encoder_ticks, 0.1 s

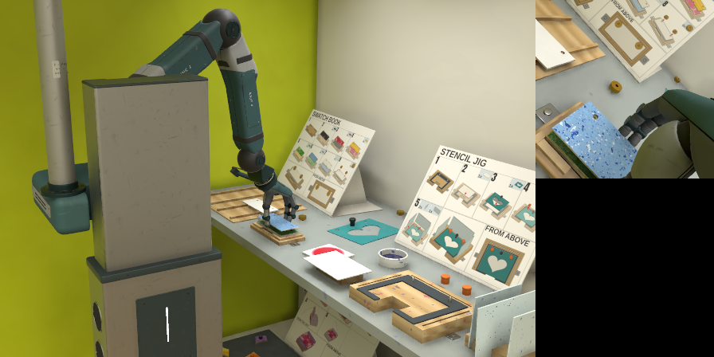R joints 77 49 121 -28 6, 186 -477 40, 6 1 -100, 14 -99 0, 55, tips 15 11 125, 21 82 125, 4 80 125. Torso joints 696. Base. Camera -1390 456 683, 84 -48 -27, -50 -87 0
2928,2606,3427,1735,2112,55,15,11,125,21,82,125,4,80,125,696,0,0,2048

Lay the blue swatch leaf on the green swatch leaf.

2928,2614,3423,1731,2112,41,15,16,124,21,80,125,4,79,125,696,0,0,2048
